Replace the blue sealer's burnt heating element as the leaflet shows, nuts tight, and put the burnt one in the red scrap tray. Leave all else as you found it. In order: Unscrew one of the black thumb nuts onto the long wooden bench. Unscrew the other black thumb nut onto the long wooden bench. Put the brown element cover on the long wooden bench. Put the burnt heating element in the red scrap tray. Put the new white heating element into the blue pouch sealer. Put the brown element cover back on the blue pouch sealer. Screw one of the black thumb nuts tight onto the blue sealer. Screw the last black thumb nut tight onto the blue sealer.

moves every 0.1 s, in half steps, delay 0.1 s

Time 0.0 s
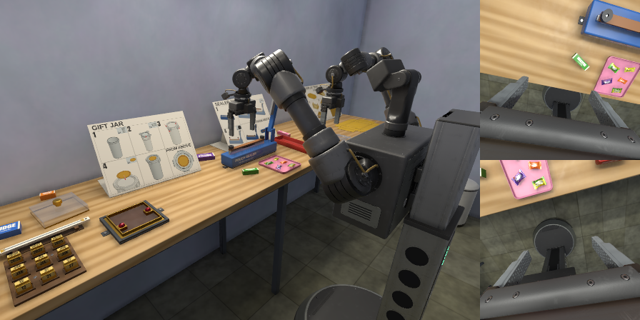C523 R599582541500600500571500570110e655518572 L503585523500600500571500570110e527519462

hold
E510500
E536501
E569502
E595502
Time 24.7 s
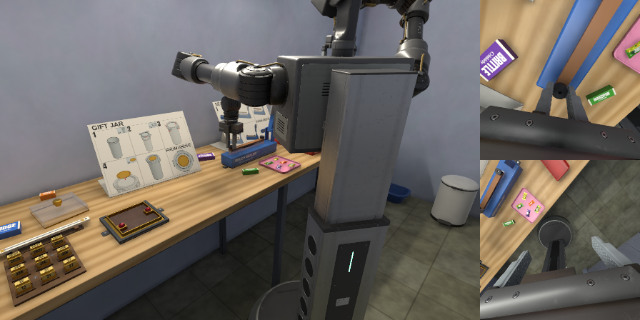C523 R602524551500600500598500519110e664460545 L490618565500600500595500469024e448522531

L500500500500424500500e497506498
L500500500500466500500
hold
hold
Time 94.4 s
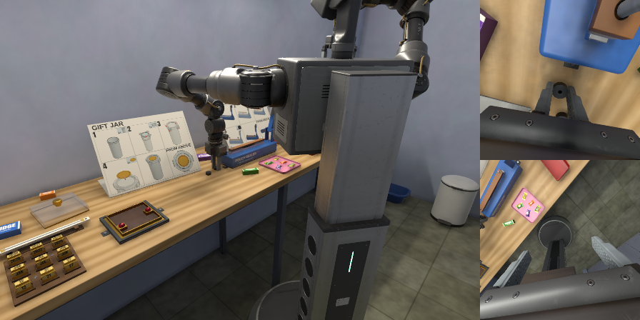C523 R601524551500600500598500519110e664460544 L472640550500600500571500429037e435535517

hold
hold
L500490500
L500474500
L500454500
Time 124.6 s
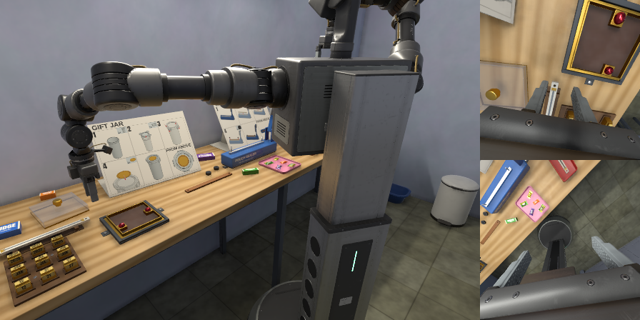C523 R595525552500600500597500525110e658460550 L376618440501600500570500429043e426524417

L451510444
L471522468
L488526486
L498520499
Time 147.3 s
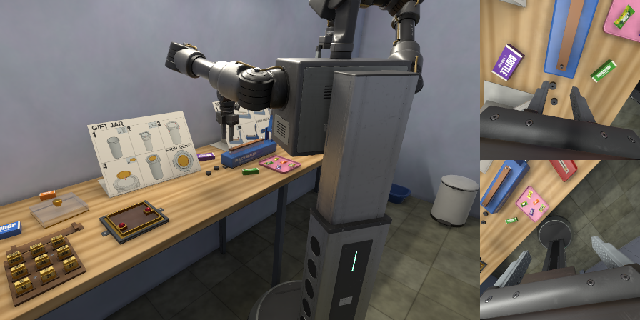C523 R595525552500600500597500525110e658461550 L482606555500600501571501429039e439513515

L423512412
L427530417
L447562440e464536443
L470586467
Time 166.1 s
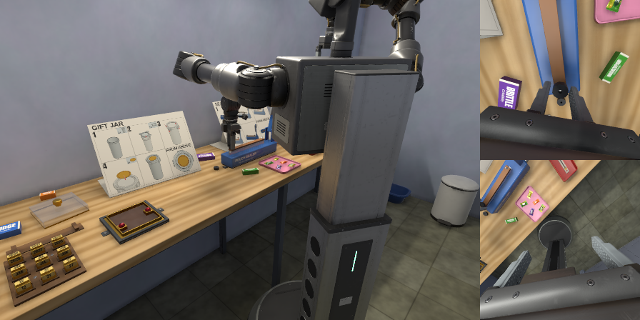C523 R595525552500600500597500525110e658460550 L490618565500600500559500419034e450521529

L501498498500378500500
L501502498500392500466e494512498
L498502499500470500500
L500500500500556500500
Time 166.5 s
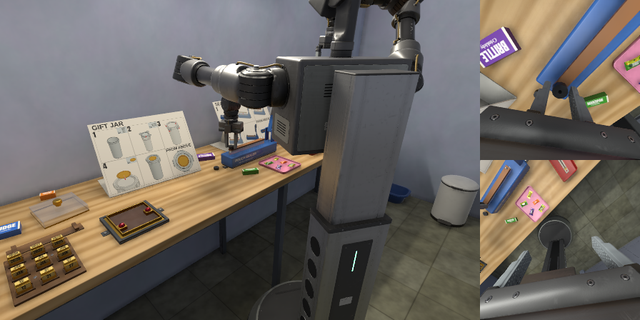C523 R595525552500600500597500525110e659459551 L490617565500600500595500469033e449523528

L500502500500610500500
L500500500500622500500e508478503
L500500500500622500500
L500500500500624500500
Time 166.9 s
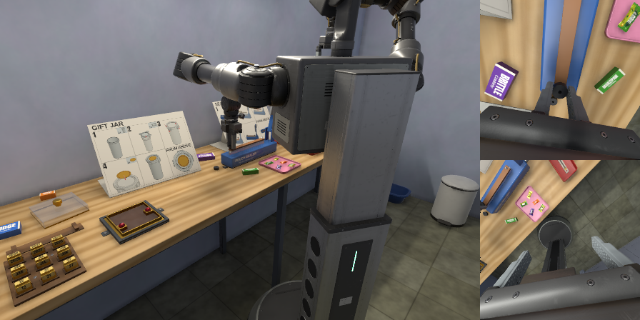C523 R595525552500600500597500525110e659460550 L490618565500600500547500411025e451520529

L499500502500624500500
L499500502500624500500e507482505
L499500502500624500500
L499500502500608500510
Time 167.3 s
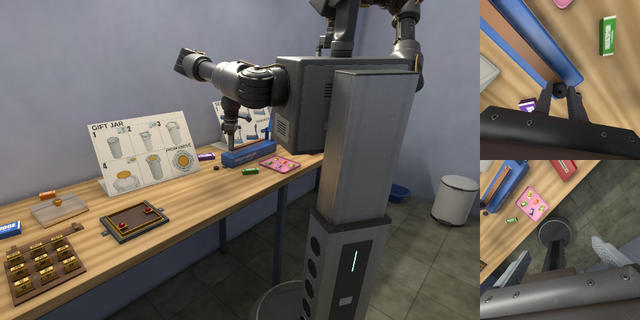C523 R595525551500600500597500525110e659459551 L490618565500600500465500406025e452517529

L499500502500532500508
L499500502500444500500e497506498
L498500499500392500500
L501498498500378500500
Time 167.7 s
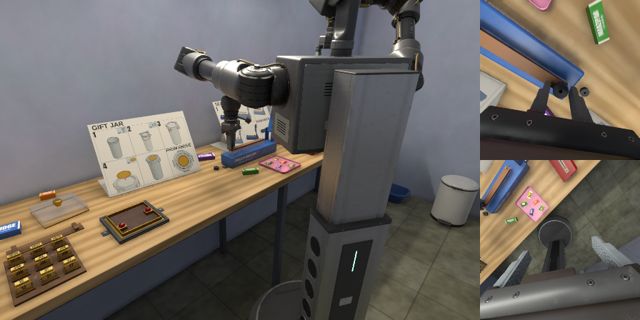C523 R595525552500600500597500525110e659460551 L490618566500600500479500402033e451518529

L501498498500376500500e497516498
L500500500500376500500
L500500500500378500500
L500500500500376500500e494516498
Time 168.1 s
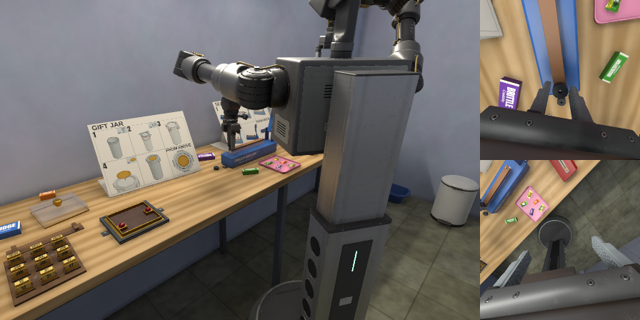C523 R595525552500600500597500525110e658460550 L490617565500600500559500419033e450522528

L500500500500376500500
L500500500500392500466
L500502500499470502500
L500500500500556500500e503488502
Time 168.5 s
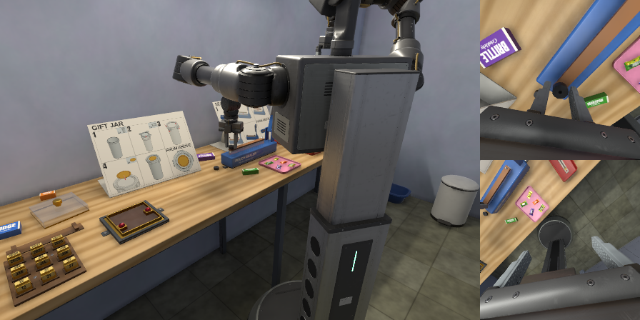C523 R595525552500600500597500525110e659459551 L490618565500600500595500469027e449524528

L500500500500610500500
L498500499500622500500
L498500499500624500500
L498500499500624500500e508478503
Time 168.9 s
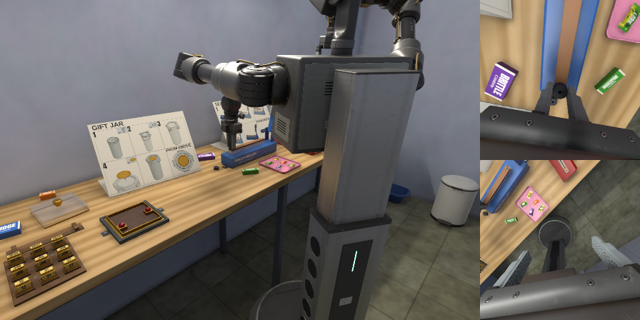C523 R595525552500600500597500525110e659459551 L490618565500600500546500411025e450521529

L497500500500624500500
L497500500500624500500
L497498500500622500500
L497498500500616500500e511478505
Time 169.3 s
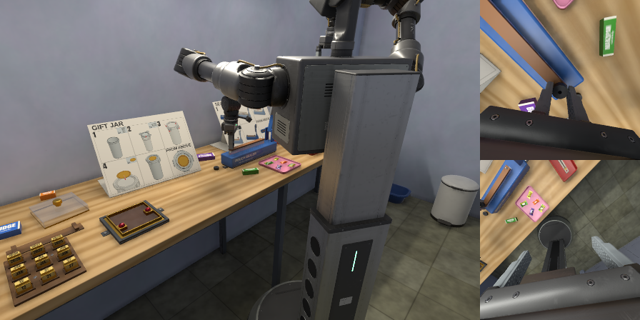C523 R595525552500600500597500525110e659460550 L490618565500600500465500406025e452518529

L497498500500578500500
hold
hold
hold
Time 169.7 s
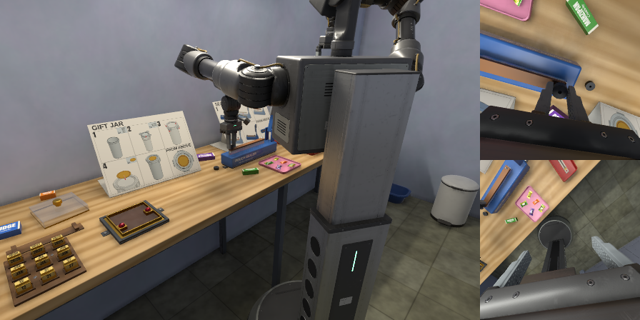C523 R595525552500600500597500525110e659460551 L490618565500600500436500424025e452515530

L499498502499454502510
L499498502500408500509
L499500502502378501500e491518496
L499500502502374501500
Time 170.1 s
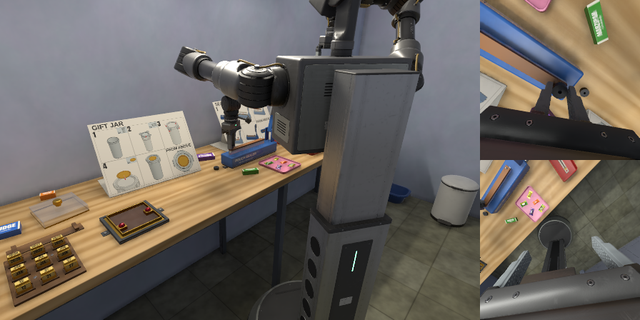C523 R595525552500600500597500525110e659460551 L490618565500600500479500402035e451518529

L500500500499376502500
L500500500500378500500e497514498
L501500498500378500500
L501500498500378500500
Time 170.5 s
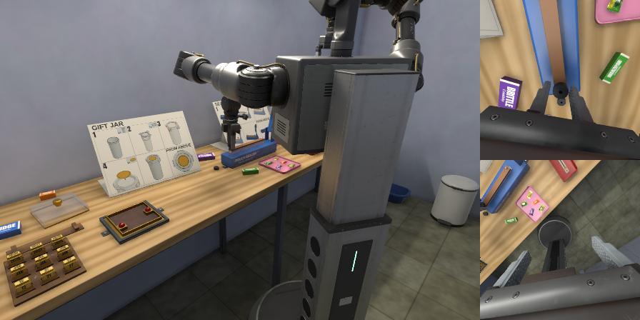C523 R595525552500600500597500525110e658460550 L490618565499600500559500419034e450521529

L501498498500376500500
L500500500500392500466
L500500500500470500500e502502501
L500502500500556500500
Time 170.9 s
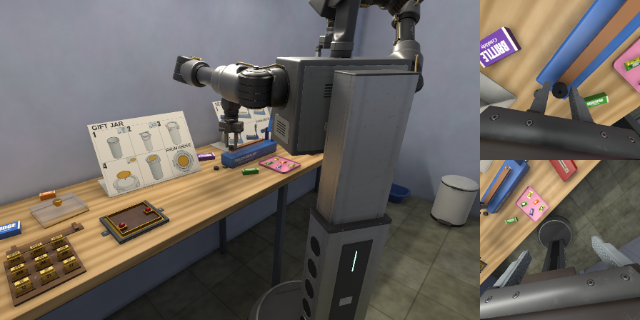C523 R595525552500600500597500525110e658460550 L490618565500600500595500469025e449524528

L500500500500610500500
L500500500500622500500e505482503
L500500500500624500500
L500500500500624500500e511476505
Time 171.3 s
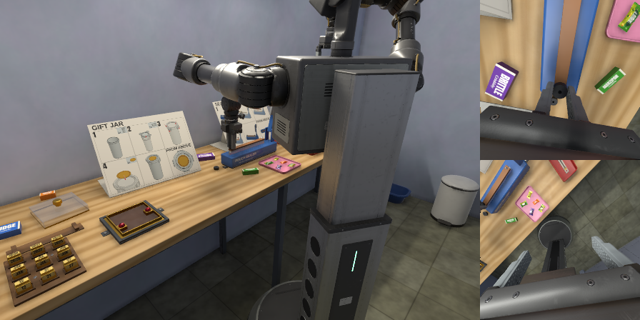C523 R595525552500600500597500525110e659459551 L490618565500600500546500411024e450521529

L500500500500622500500
L500500500500622500500
L500500500500622500500
L500500500500608500510e511480505
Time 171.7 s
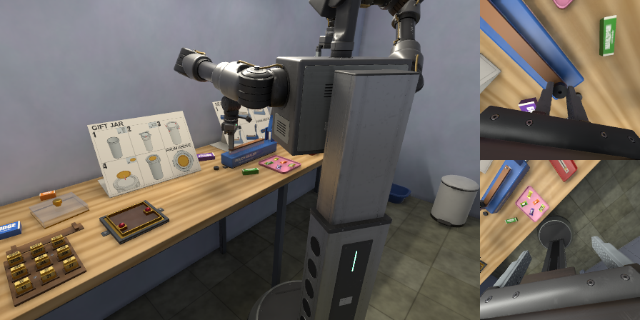C523 R595525552500600500597500525110e658460550 L490618565500600500464500407024e452517529

L500500500500530500500
L499500502500444500500
L499500502500390500500
L498500499500376500500
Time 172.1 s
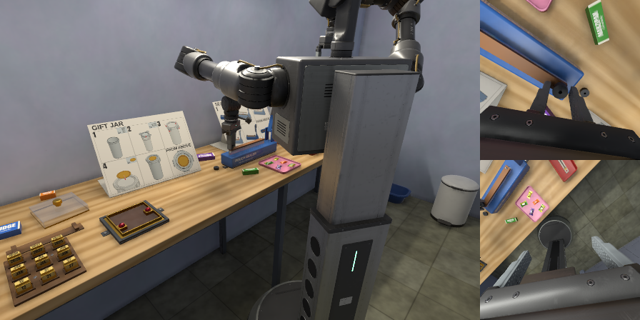C523 R595525552500600500597500525110e658460550 L490618566500600500480500402034e451518529

L498500499500378500500e492516497
L500500500500378500500
L500500500500378500500
L501500498500378500500e497516498
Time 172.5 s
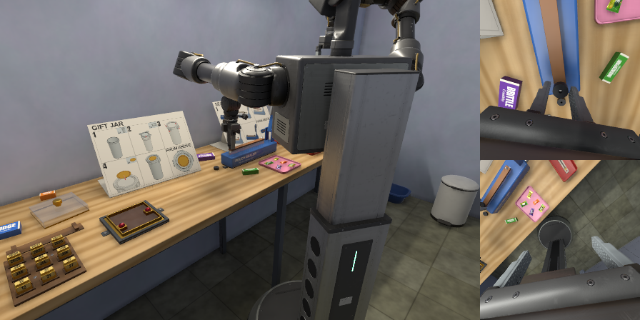C523 R595525552500600500597500525110e659459551 L490618565500600500559500419034e450522528

L500500500500376500500
L500500500500392500466
L500500500500470500500
L500500500500556500500e503490502
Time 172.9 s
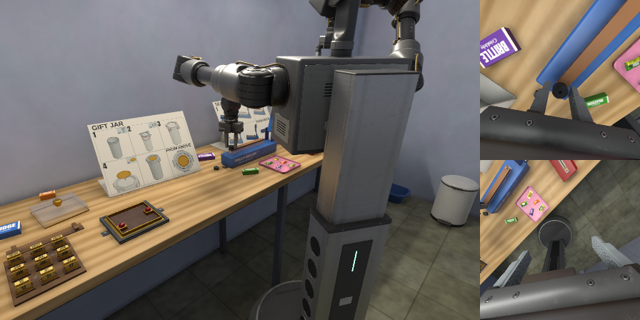C523 R595525552500600500597500525110e659460550 L490618565500600500595500469027e449524528

L500500500500610500500
L500500500500624500500
L500500500500624500500e511480505
L500500500500624500500
